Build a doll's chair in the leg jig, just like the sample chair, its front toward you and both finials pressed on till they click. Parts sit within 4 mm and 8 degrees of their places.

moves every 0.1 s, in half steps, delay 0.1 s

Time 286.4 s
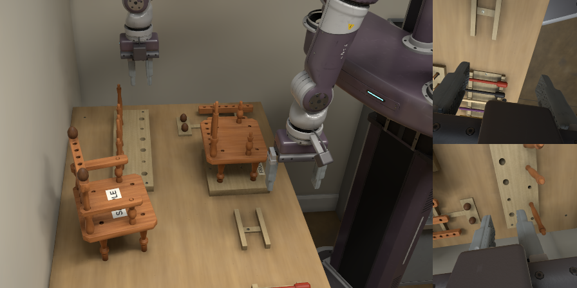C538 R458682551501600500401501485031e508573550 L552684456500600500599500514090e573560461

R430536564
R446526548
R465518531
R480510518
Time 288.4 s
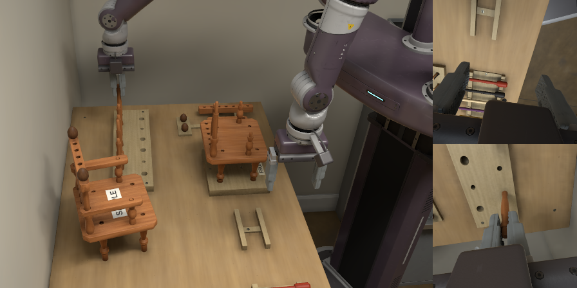C538 R442701565501600500401501486011e499603559 L552684456500600500599500514090e573560461

R505452497
R512434489
R523432476500500500500
R545440450
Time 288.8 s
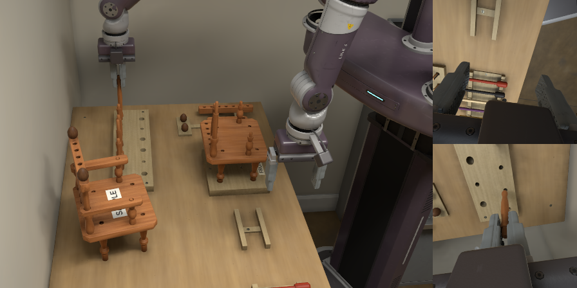C538 R444691563500600500401500486011e500595559 L552684456500600500599500514090e573560461

R567452426
R578458413
R582460409
R583460406
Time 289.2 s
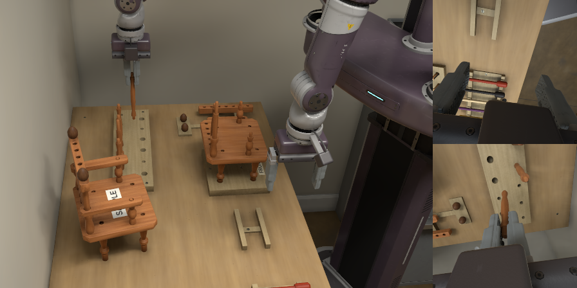C538 R456681548499600500401499486011e506577551 L552684456500600500599500514090e573560461

R583460406
R583460406
R583460406
R584462408
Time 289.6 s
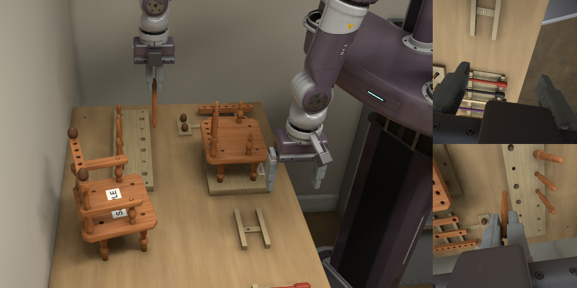C538 R472673528499600500401499486011e516564540 L552684456500600500599500514090e573560461

R587464413
R597470432
R608480456
R602492482
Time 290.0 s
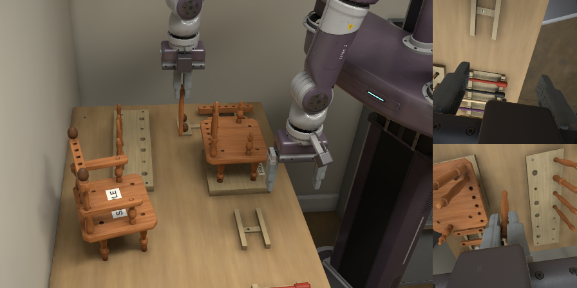C538 R491667512499600500401499486011e528554530 L552684456500600500599500514090e573560461

R588502502
R559514508
R533520507
R514514504
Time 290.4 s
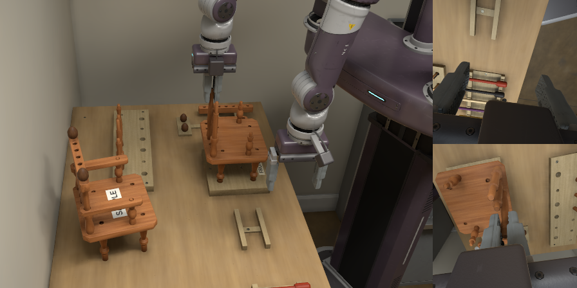C538 R506668511500600500401500486011e537550529 L552684456500600500599500514090e573560461

hold
R503498501
hold
R503500501
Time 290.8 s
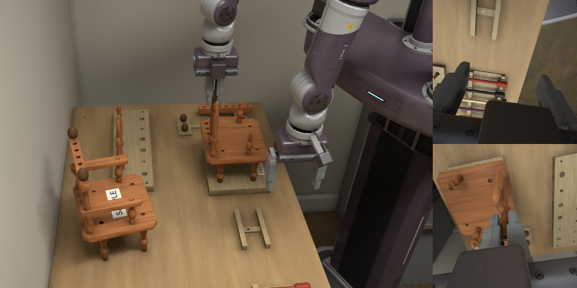C538 R507670512500600500401500486011e536550528 L552684456500600500599500514090e573560461

R501504502
R501508502
R501508502e489504492 Le502500499
R502508503
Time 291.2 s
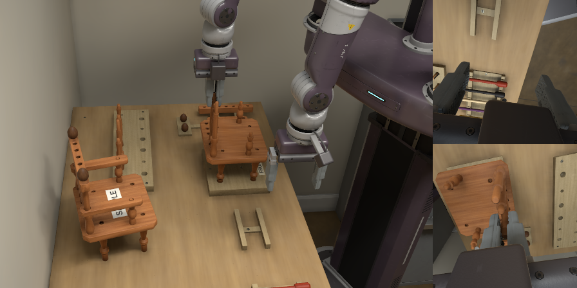C538 R507671512500600500401500486011e535551528 L552684456500600500599500514090e573560461

R503506501
R503504501
R503504501
R503506501
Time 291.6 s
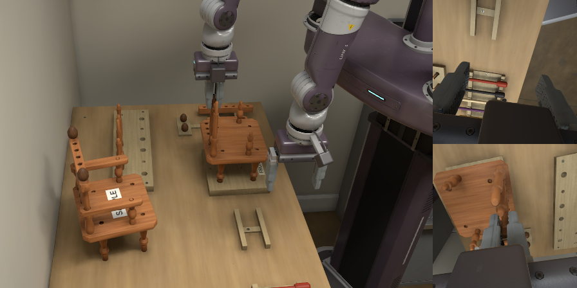C538 R507672512500600500401500486011e534552527 L552684456500600500599500514090e573560461

R503508501
R502508499
hold
R503500501
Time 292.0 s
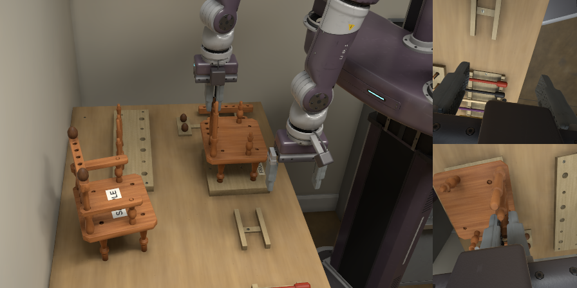C538 R507675512500600500401500486011e533553527 L552684456500600500599500514090e574560461

hold
hold
R503498501500500500516
hold
hold
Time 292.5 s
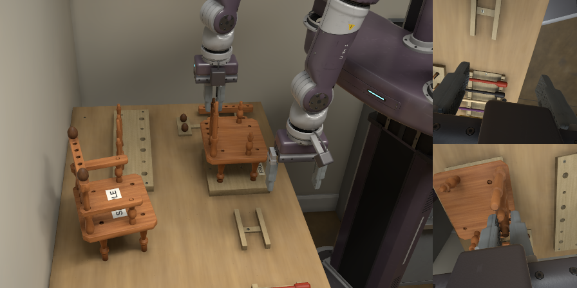C538 R507675512500600500401500486028e533553527 L552684456500600500599500514090e574560461

hold
R500496500
R503478501
R503456501
R503436501
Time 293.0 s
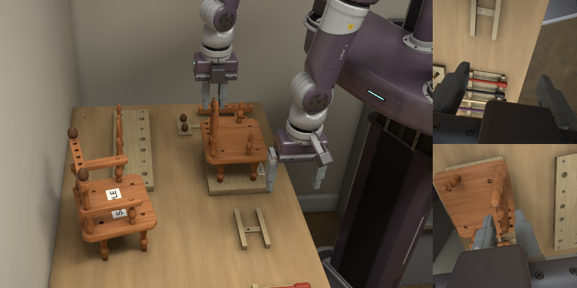C538 R507672512500600500401500486027e534552527 L552684456500600500599500514090e574560461

R501428502500500500504
R493442504
R480468509
R456500520502500499500
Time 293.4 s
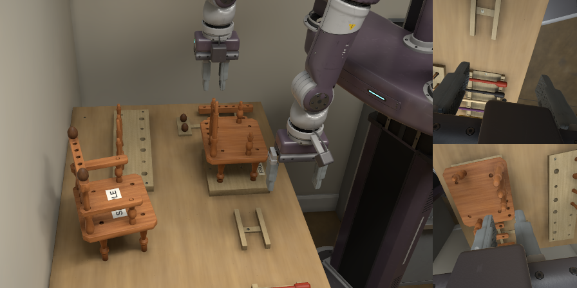C538 R506659513500600499401500486027e541544532 L552684456500600500599500514090e573560461

R434528530
R417544537
R409550541
R403552544
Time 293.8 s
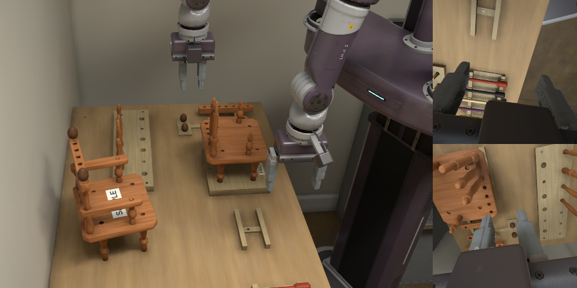C538 R491665519501600500401501485031e531550534 L552684456500600500599500514090e573560461

R403552544
R403554544
R403554544
R403554544
